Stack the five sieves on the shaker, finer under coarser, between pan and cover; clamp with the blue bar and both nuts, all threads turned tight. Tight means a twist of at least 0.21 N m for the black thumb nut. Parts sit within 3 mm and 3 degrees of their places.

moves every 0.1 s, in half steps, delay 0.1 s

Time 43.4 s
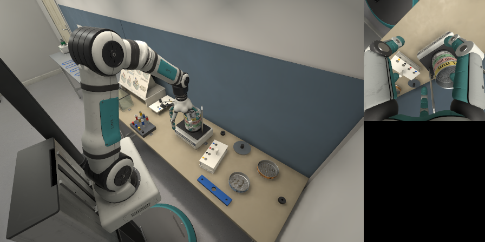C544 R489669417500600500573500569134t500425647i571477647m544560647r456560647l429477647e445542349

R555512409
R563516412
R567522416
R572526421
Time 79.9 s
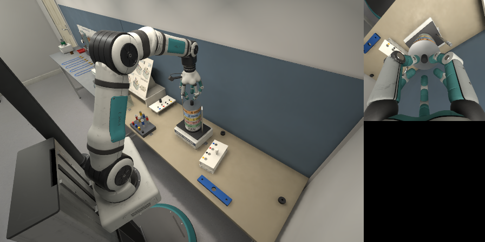C544 R500645443500600500573500569045t500470647i529491647m518525647r482524647l471491647e451548360

Rt500465506i557482500m522531505r480528505l443482500
Rt500449500i566479492m528538501r470541500l434478491
Rt500457496i560480483m526536496r476534497l439480483
Rt500473494i537488480m517523494r482525494l462487480
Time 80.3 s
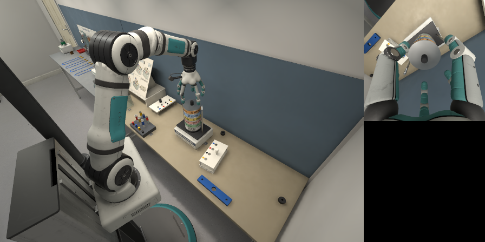C544 R500645443500600500573500569124t500428652i584473648m541555652r460555652l417473648e451548360

Rt500488496i519494486
Rl490497491
Ri507498494l496499497
Rt500501500i506498495l496499496
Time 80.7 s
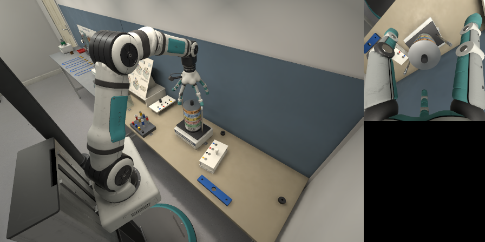C544 R500645443500600500573500569158t500409647i607466635m553572647r448573647l391465633e451548360

R500498491t500508500i505498495m498497500r502497500
R501500479t500511500m496495500r504494500
R501504459t500512500m494492500r506492500
R504508433t500509500m494492500r506491500
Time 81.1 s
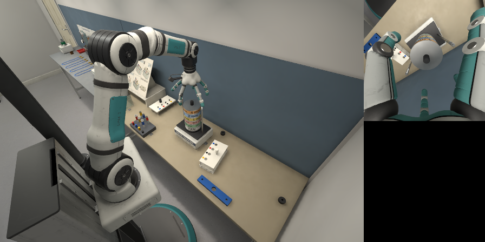C544 R501646439500600500573500568148t500420647i612464630m549567647r451567647l388464630e450547358

R506512411t500507500m493491500r506491500
R509516399t500505500m493491500r506491500
R509520394t500504500m493491500r507491500
R510524396t500505500m494491500r507491500
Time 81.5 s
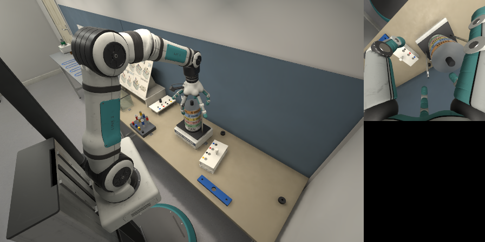C544 R502649421500600500573500569128t500427647i613463629m542558647r458558647l388464629e448543349

R511530398t500506500m494491500r507491500
R513534399t500507500m493491500r507491500
R514538401t500508500m493491500r507490500
R516542404t500508500m493491500r507490500
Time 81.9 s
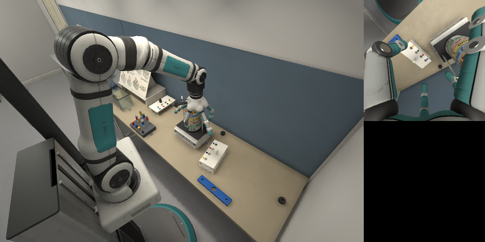C544 R506657397500600500573500569103t500436647i613463629m533546647r467546647l388464629e444539338

R517548410t500508500m493491500r507490500
R520556416t500508500m493490500r507490500
R522562419t500509500m493490500r507490500
R523566421t500510500m497495500r503496500
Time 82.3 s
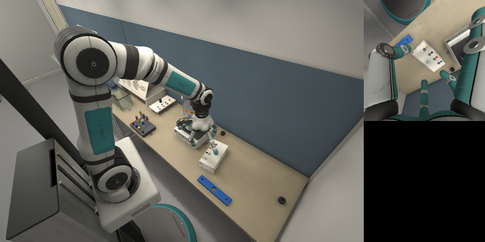C544 R509667381500600500573500569081t500444647i613463629m527537647r474536647l388464629e445539336

R523570421t500511500m497495500r503496500
R524572423t500511500
R524574427t500505500m499499500r501499500
R524576429t500504499i499500501m497496499r503496499l501500501
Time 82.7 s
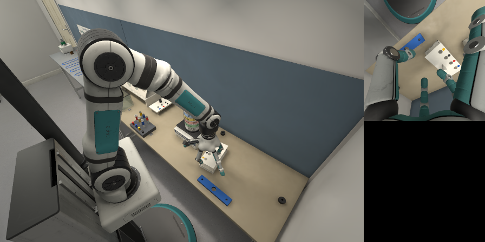C544 R515685363500600500573500569063t500458647i613463629m523531647r478531647l388464629e458543336

R524580432t500502500i501500500m499500500r500499500l499500500
R523582435m499499500r501499500
R522578442t500506499i498501502m498497499r502497499l502501502
R519574450t500503500i499500500m501501500r499501500l501500500
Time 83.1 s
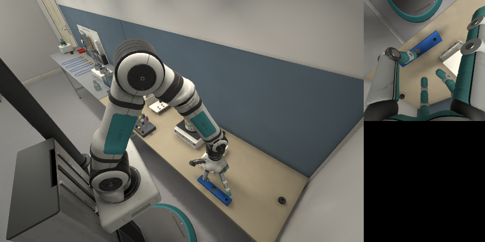C544 R520701351499600500573500569060t500460647i613464629m522530647r478530647l387464629e470548336

R513560464i501499498m501501500r499501500l499499498
R505540479i504499496
R500520491i504499496l496499496
R498510496
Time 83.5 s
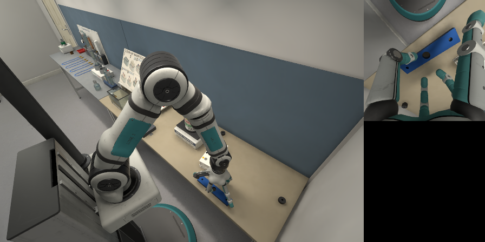C544 R522712345500600500573500569059t500463647i610464632m522530647r478530646l391464633e482556335

hold
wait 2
R499498498
R499500498
R499514498
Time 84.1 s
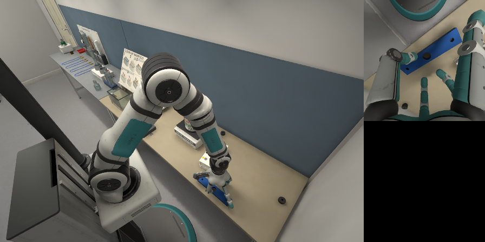C544 R522713345500600500573500569059t500463647i610464632m522530647r478530646l391465632e483557336

R499528498
R501540497
R499546498
R497540499
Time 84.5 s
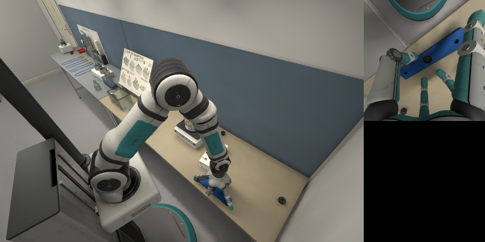C544 R523720344500600500573500569059t500463647i610464632m522530647r478530646l391465632e488561336

R499526498
R499512498
R499504498
hold
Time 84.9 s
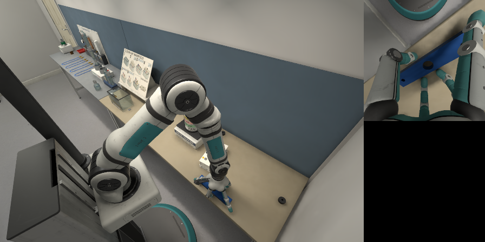C544 R523725344500600500573500569059t500463647i610464632m522530647r478530646l391465632e492566337

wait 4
R498500501
hold
hold
hold
Rt500504500i503499497m498497500r502498500
Rt500507500m496494500r504495500
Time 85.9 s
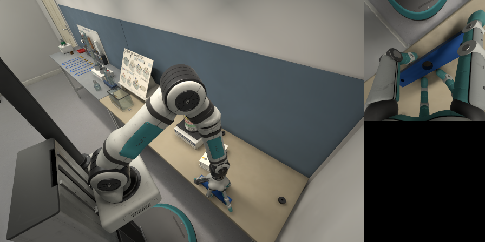C544 R523725345500600500573500569059t500463647i610464632m522530647r478530646l391465632e492566338

Rt500510500m494492500r506492500
Rt500511500m493491500r507491500
Rt500506500m493491500r507490500
Rt500503498m499498499r500499499l497499497
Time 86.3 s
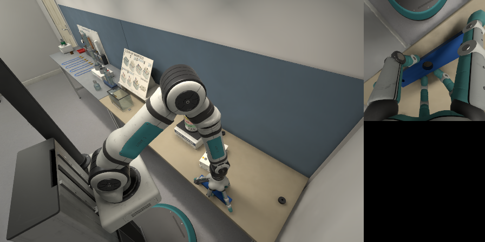C544 R523725345500600500573500569043t500471647i610465632m517524647r483524647l391465632e492566338

Rt500508495i500500499m498495496r502496496l499500499
Rt500514492i497501503m496492494r504493494l503501502
Rt500513494i494502505r504492495l505501504
Rt500513494i495502504m496490495r504490496l505501504
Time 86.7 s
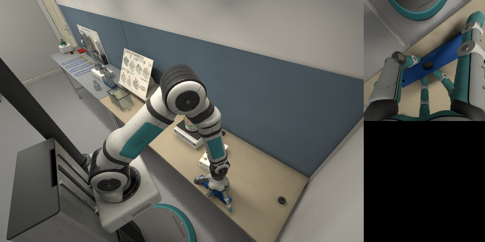C544 R523726345500600500573500569040t500472646i607465635m515523646r485524646l394466636e493566338

R497498499i495501504l503501502
Ri495501503l502501501
Ri496501503m497490496r503490496l502501501
R499498498i497501502l504501502
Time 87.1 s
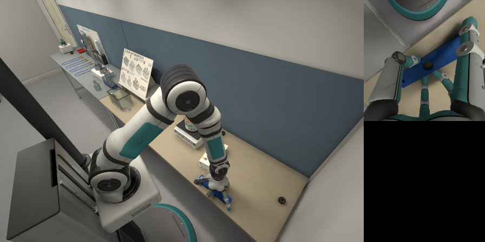C544 R522726345500600500573500568040t500472646i602467639m515523646r485523646l399467639e493566338

Ri496501502m497489496l506502503
Ri499501501l506502503
Ri498501501r502489496l506502503
R499492498i497501501l506502503
